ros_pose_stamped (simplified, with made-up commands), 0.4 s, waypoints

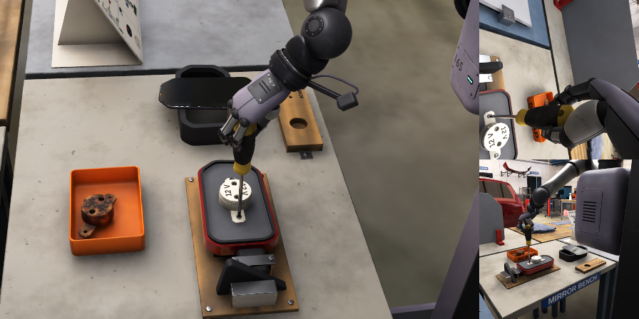R 461 18 228, 13 -26 -96, 90 44 1, 25, tips 9 18 104, 20 55 105, 5 56 104, -8 36 47. Base. Camera 665 871 969, -17 -73 -67, -98 18 6
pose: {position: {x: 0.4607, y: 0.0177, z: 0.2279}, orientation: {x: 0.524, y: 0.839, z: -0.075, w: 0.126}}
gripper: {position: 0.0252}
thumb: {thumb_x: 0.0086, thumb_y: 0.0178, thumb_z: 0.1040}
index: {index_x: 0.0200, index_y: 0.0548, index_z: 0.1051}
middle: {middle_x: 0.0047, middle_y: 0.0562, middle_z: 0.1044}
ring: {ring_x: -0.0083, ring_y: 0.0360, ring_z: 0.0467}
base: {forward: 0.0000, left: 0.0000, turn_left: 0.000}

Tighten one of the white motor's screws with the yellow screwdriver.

pose: {position: {x: 0.4627, y: 0.0159, z: 0.2243}, orientation: {x: 0.855, y: 0.498, z: -0.128, w: 0.074}}
gripper: {position: 0.0102}
thumb: {thumb_x: 0.0144, thumb_y: 0.0468, thumb_z: 0.0943}
index: {index_x: 0.0178, index_y: 0.0412, index_z: 0.1001}
middle: {middle_x: 0.0042, middle_y: 0.0427, middle_z: 0.0988}
